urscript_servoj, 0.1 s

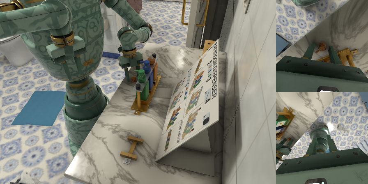R joints 120 52 -102 130 -108 104 -126, 361 -198 222, 0 0 -100, -19 -98 0, 33. L joints 38 30 -56 127 86 -133 -90, 363 103 18, 18 -9 -98, 47 88 1, 46. Torso joints 333. Base. Camera 925 -487 638, -50 55 -66, 76 64 -4
servoj([2.0997, 0.9107, -1.7761, 2.2689, -1.8786, 1.8197, -2.1960]) # right
rq_move(179) # right
servoj([0.6545, 0.5184, -0.9821, 2.2222, 1.4934, -2.3133, -1.5686]) # left
rq_move(149) # left
set_torso([0.333])
set_base([0.000, 0.000, 0.0000])

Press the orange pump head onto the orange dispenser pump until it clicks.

servoj([0.6441, 0.5184, -0.9805, 2.2177, 1.4724, -2.3005, -1.5848]) # left
set_base([0.000, 0.000, 0.0001])
